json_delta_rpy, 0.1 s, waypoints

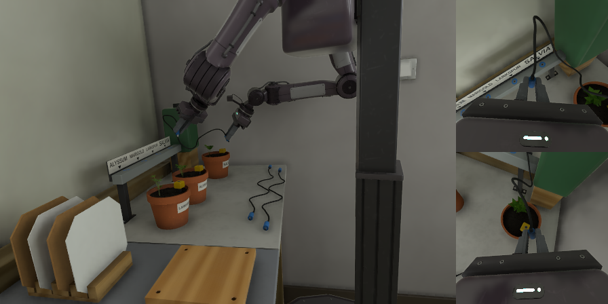R 473 -191 972, 62 14 -77, 51 -82 26, 14. L 586 4 1032, 73 3 -68, -26 -91 -33, 14. Base. Camera -110 897 1165, 47 -86 -21, -88 -46 -8

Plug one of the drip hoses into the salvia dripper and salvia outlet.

{"right": {"position": {"x": 4.1, "y": 10.0, "z": 17.6}, "rotation": {"roll": 11.9, "pitch": -6.1, "yaw": -8.2}, "grip": 0.00}, "left": {"position": {"x": 43.0, "y": -22.8, "z": -1.8}, "rotation": {"roll": -11.6, "pitch": -7.6, "yaw": 10.1}, "grip": 0.00}, "base": {"forward": 0.8, "left": -0.4, "turn_left": 0.0}}
